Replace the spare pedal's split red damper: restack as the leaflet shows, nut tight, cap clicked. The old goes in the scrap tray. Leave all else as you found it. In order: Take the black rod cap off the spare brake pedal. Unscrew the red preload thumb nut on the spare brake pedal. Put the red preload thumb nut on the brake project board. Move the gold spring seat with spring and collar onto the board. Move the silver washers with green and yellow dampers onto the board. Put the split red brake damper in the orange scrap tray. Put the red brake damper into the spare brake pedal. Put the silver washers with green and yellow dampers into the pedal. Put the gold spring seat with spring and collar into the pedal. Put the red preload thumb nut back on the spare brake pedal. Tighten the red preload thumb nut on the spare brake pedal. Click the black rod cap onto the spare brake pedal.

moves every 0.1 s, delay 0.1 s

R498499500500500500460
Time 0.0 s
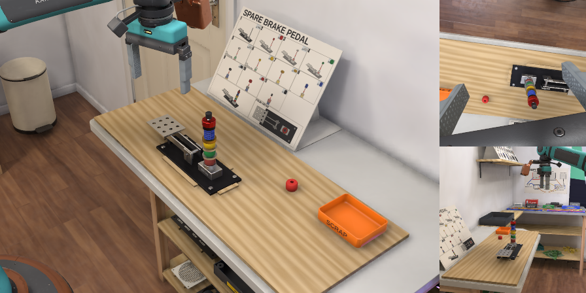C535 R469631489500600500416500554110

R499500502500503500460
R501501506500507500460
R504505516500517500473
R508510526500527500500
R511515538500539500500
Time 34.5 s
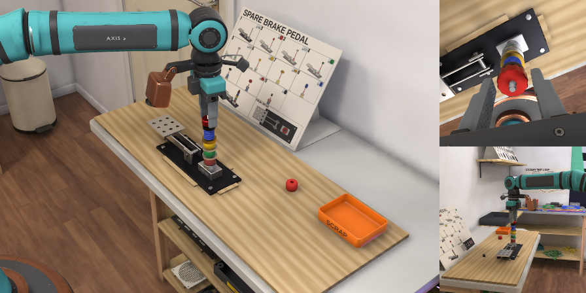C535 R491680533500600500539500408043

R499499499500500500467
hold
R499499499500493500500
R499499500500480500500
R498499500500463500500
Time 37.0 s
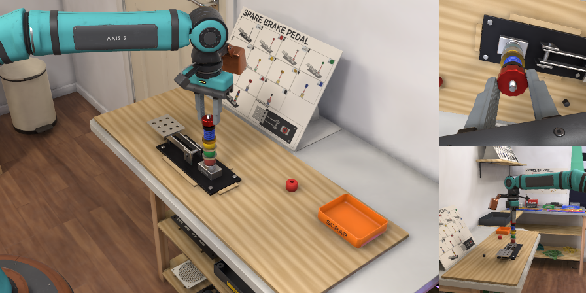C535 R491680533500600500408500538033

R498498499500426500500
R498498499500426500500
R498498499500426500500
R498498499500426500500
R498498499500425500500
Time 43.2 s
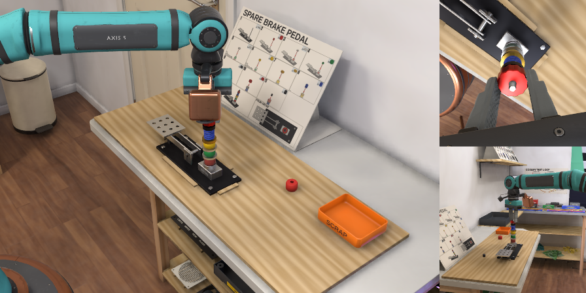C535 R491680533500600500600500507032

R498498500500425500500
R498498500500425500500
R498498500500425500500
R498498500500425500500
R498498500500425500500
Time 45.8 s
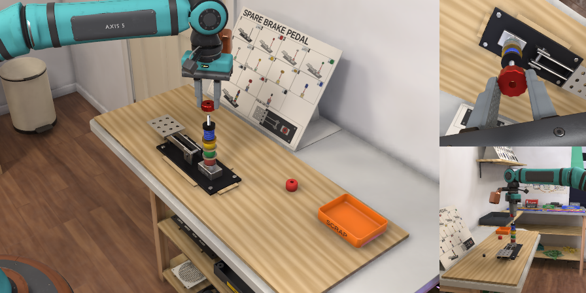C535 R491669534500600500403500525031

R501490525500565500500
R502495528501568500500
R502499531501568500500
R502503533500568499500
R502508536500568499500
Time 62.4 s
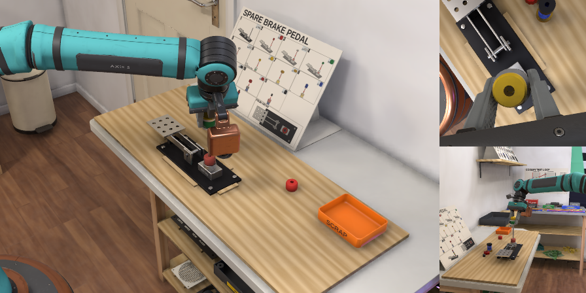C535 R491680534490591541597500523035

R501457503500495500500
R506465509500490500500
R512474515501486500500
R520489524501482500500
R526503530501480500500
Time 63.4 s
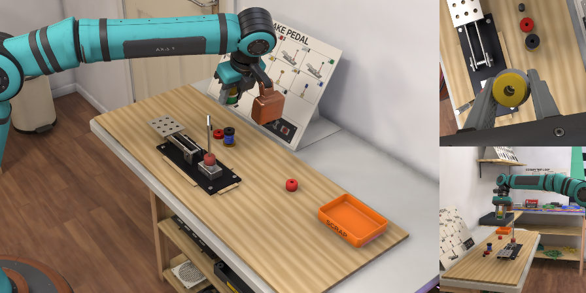C535 R505676549476591534583501556035

R515553518
R512555514500499499500
R509556511
R506556507
R504554505
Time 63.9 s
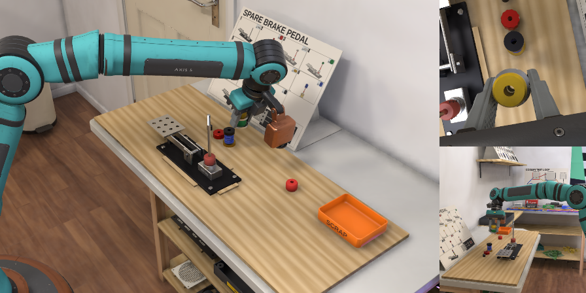C535 R511698556475591534581500559035

R501548503
R500541501
R500532500
R499524500
R499516500
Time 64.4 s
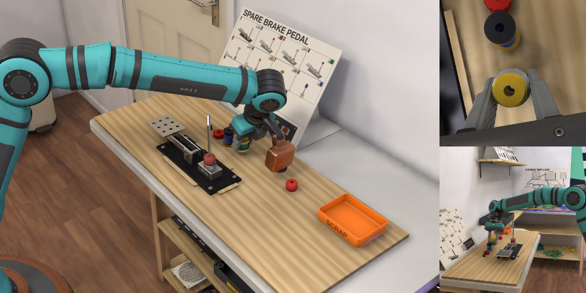C535 R512716557475591534581500559035

R499511500
R499506500
hold
hold
R499500500500500500518
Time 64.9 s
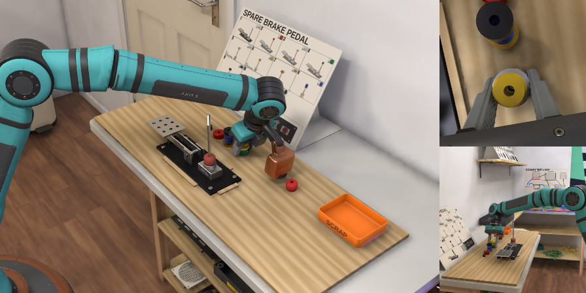C535 R512720557475591534581500559035

hold
hold
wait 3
R498492499
R498485499
R498471499
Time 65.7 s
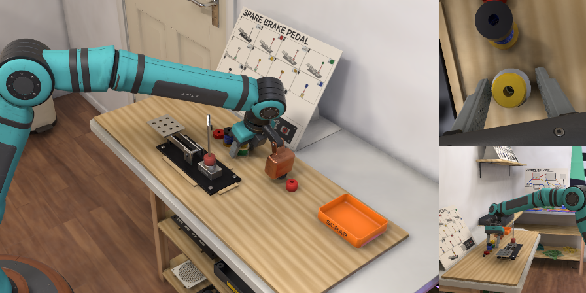C535 R512720557475591534581500559053

R498458499
R497444498
R495435496
R492430493500502500500
R489428489500504500497
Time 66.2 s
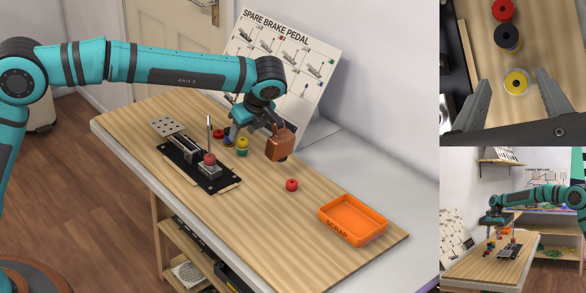C535 R512704557476591534581500558053

R484429484500507500500
R479431479500510500500
R474437473500514500500
R469443468500518500500
R466456465501520500500
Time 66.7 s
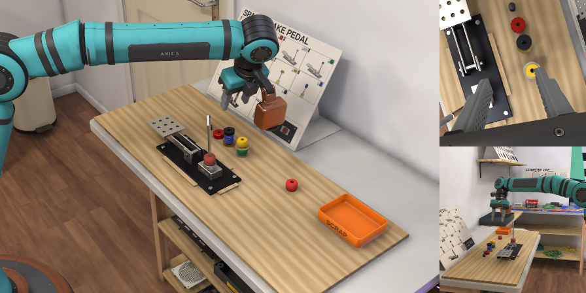C535 R506677550480591536587500550050

R466469464501520500500
R469488467500517500500
R473504471500513500500
R481523480
R488538488500504500500
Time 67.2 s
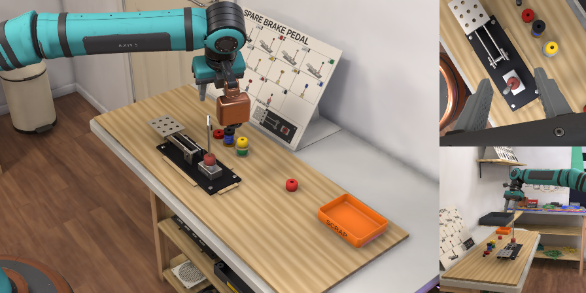C535 R494666537489591541596500526050

R494550495
R497556498
R498558499
R498558499
R498556499
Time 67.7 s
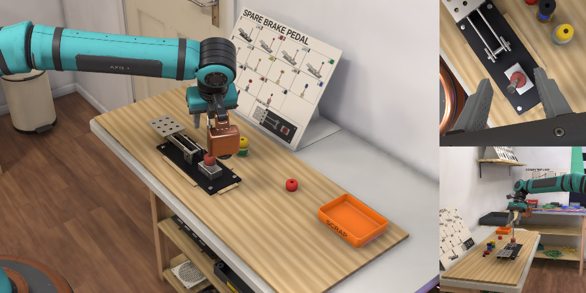C535 R491685534490590542597500523050

R498551499
R498541499
R499531499
R499522500
R499515500
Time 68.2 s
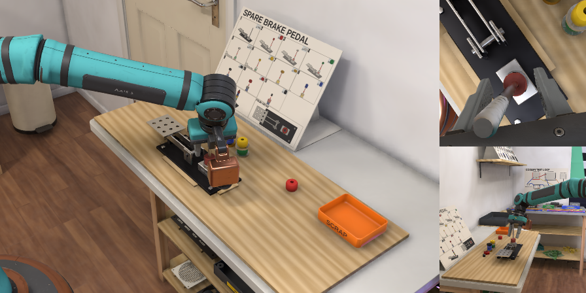C535 R491705534490591541597500523050

R499509500
hold
hold
hold
R499498500500500500460
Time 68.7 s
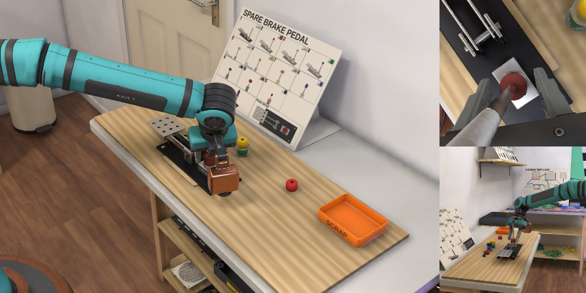C535 R491709534491591541597500523050

R499498500500500500460
R499498500500500500465
hold
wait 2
R498493499
R498486499
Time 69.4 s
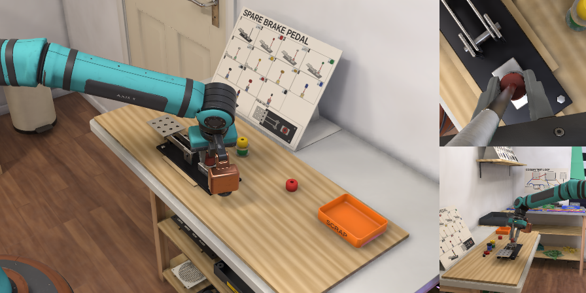C535 R491709534490591541597500523027

R498474499
R499463500
R499453500
R499448500
R498446500
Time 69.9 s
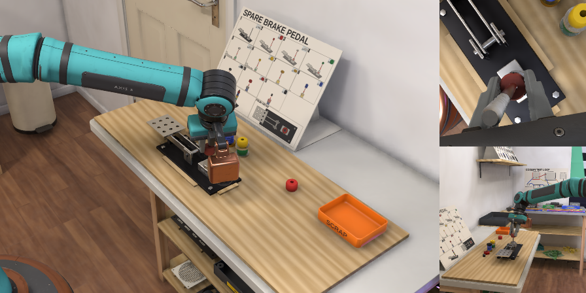C535 R491699534491591541597500523027

R498445500
R498445500
R499446499
R502451498
R507458495
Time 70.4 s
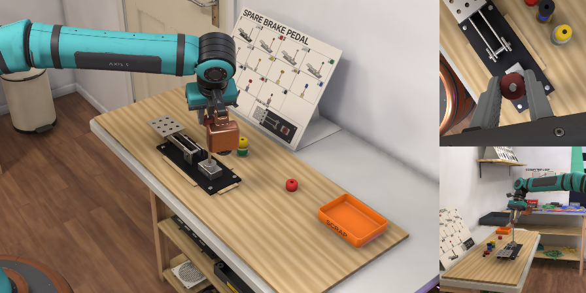C535 R491678534491591541597500523027

R518469489
R531479482
R543490475
R553498469
R557504467
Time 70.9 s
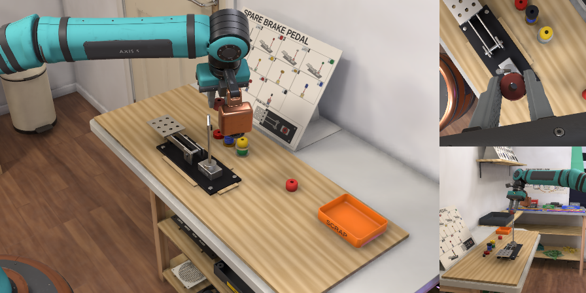C535 R500666529491591541597500523027

R559508465
R559512466
R559514465
R559517466
R559519466
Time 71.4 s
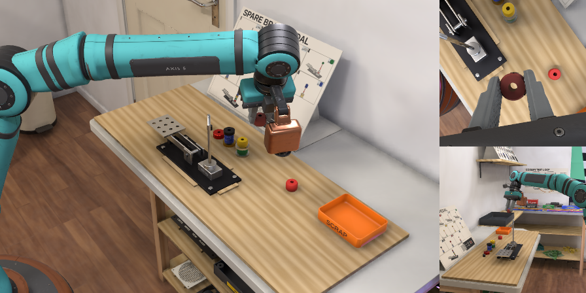C535 R523669516490591541597500523027

R558521466
R557524467
R556526467
R554529468
R553532469
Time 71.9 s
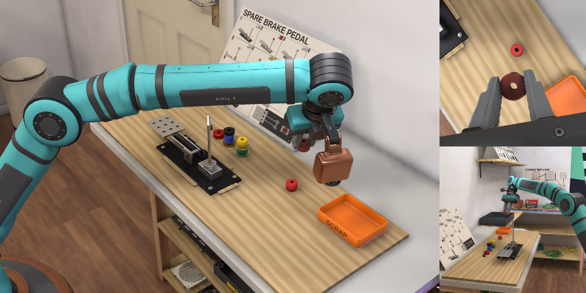C535 R547678502490591541597500523027

R551536470
R547541473
R541544476
R531543482
R521539487
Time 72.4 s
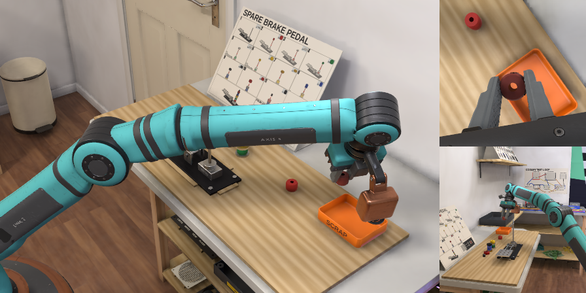C535 R567693491490591541597500523027

R511530492
R505521495
R502511497
hold
hold
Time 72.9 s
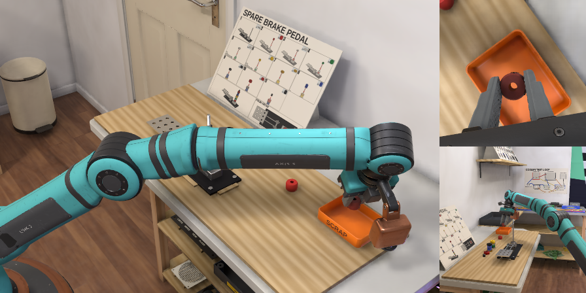C535 R573706487490591541597500523027

hold
hold
R498502500
R498507500
R499516500
R499522500
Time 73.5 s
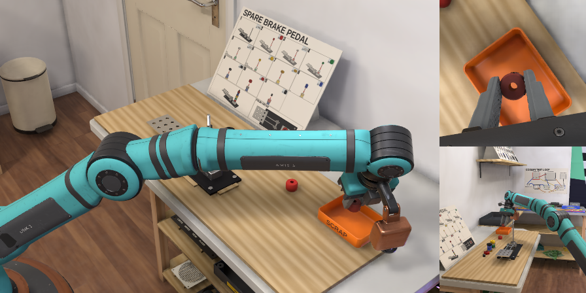C535 R573707487490591541597500523027

R499524500
R498521500
R499516500
R499511500
R499506500
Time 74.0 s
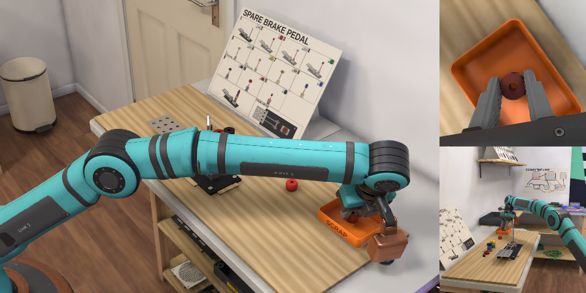C535 R573716487490591541597500523027

hold
hold
hold
R499498500
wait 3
R498498500500500500518
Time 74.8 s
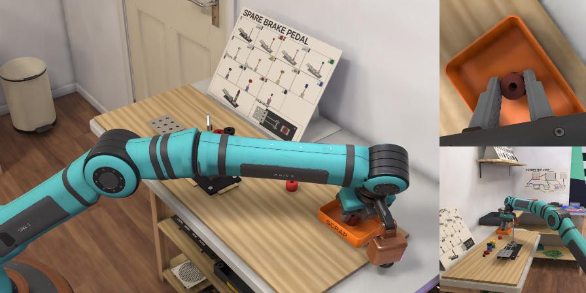C535 R574718487490591541597500523027

hold
hold
hold
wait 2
R499493499
R499487500
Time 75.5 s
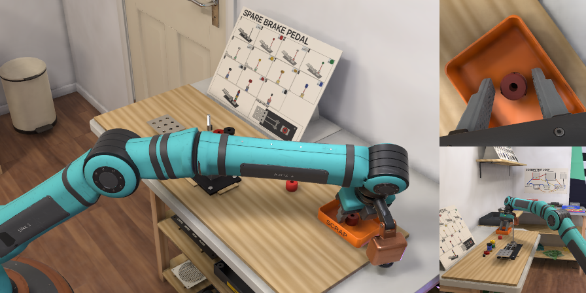C535 R573718487490591541597500523045

R497476501
R494467504
R486464513500503500500
R476467524500507500500
R464474536500512500500
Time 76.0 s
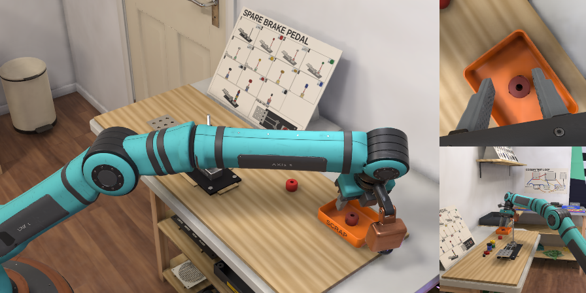C535 R571708489491591541598500521045

R456480545500517500500
R451488550500520499500
R450494551500521499500
R452500548500520500500
R456505543500517500500
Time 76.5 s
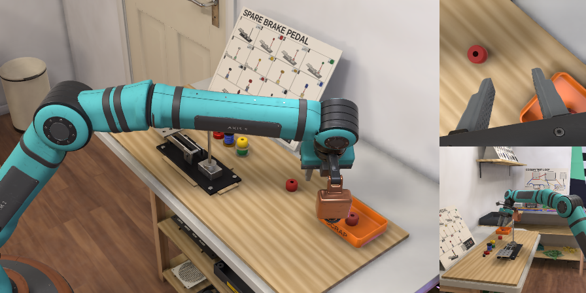C535 R555702508501591542600500498045

R465511533500512500500
R475515523
R485516513
R492515506
R496509502
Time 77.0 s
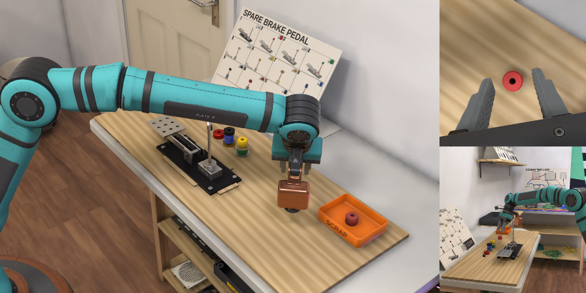C535 R544708519507591542599500484045

hold
hold
hold
R498504500
R498510500
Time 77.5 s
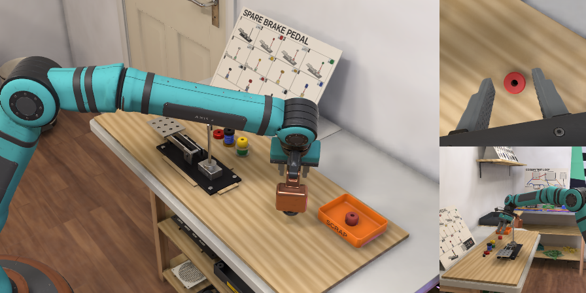C535 R543710519507591542599500484045

R498517500
R498521500
R498519500
R498514499
R498508499
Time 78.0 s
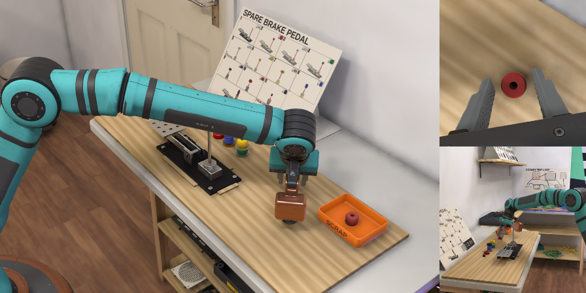C535 R543717519507591542599500484045

hold
R499500500
hold
R499498500500500500460
R499498500500500500460
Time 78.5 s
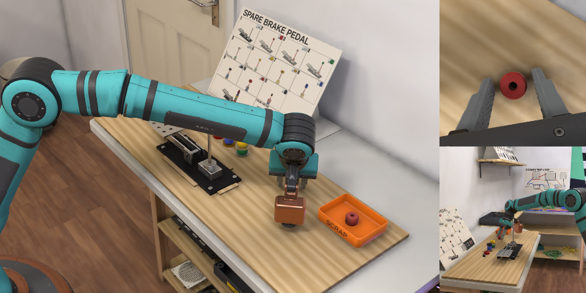C535 R543719519507591542599500484045

R499498500500500500463
hold
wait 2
R499493499
R498486499
R498472500
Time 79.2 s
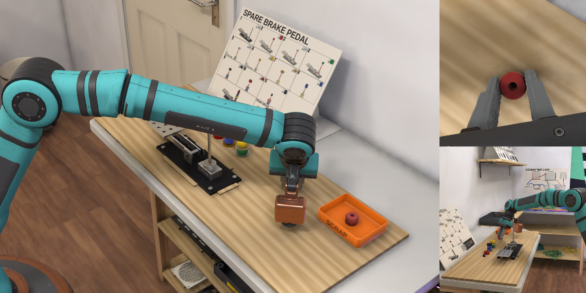C535 R543718519506591542599500484029

R496459500
R494445501
R490436503
R483432505500497500500
R476432507500493500500
